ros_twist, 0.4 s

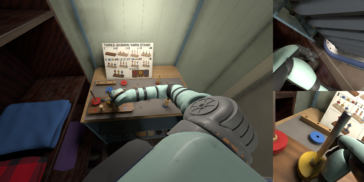R 476 -131 882, 19 32 -93, 86 -51 0, 37, tips 12 4 104, 13 70 105, 5 38 52. L 39 247 466, -25 13 -96, -85 44 28, 81, tips 13 10 103, 18 -89 104, 3 -90 105. Base. Head -36 48. Camera 86 -46 1434, 50 -39 -77, -58 -81 4

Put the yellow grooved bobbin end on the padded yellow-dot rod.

right_twist: {linear: {x: 0.001, y: 0.000, z: -0.002}, angular: {x: 0.00, y: 0.00, z: 0.04}}
right_gripper: {position: 0.035}
right_thumb: {thumb_x: -0.005, thumb_y: -0.030, thumb_z: 0.000}
right_index: {index_x: -0.001, index_y: 0.029, index_z: 0.002}
right_middle: {middle_x: 0.000, middle_y: 0.000, middle_z: 0.000}
left_twist: {linear: {x: 0.000, y: 0.000, z: 0.000}, angular: {x: 0.00, y: 0.00, z: 0.00}}
left_gripper: {position: 0.081}
left_thumb: {thumb_x: 0.000, thumb_y: 0.000, thumb_z: 0.000}
left_index: {index_x: 0.000, index_y: 0.000, index_z: 0.000}
left_middle: {middle_x: 0.000, middle_y: 0.000, middle_z: 0.000}
cmd_vel: {linear: {x: 0.000, y: 0.000}, angular: {z: 0.000}}
head: {pan: 0.00, tilt: 0.00}
